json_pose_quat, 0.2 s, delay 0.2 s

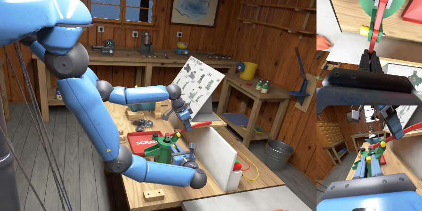R 553 -206 1000, 30 95 -3, 95 -30 3, 16. L 692 -148 1039, 46 -17 -87, 36 93 0, 10. Base. Camera -136 -884 1623, 59 70 -40, 79 -60 11
{"right": {"position": [0.553, -0.206, 1.000], "rotation": [0.403, -0.572, -0.435, -0.567], "gripper": 0.016}, "left": {"position": [0.692, -0.148, 1.039], "rotation": [0.250, 0.175, 0.951, -0.046], "gripper": 0.010}, "base": [0.000, 0.000, 0.000]}

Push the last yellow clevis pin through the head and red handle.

{"right": {"position": [0.557, -0.203, 0.999], "rotation": [0.408, -0.578, -0.406, -0.578], "gripper": 0.000}, "left": {"position": [0.691, -0.148, 1.041], "rotation": [0.251, 0.175, 0.951, -0.046], "gripper": 0.000}}
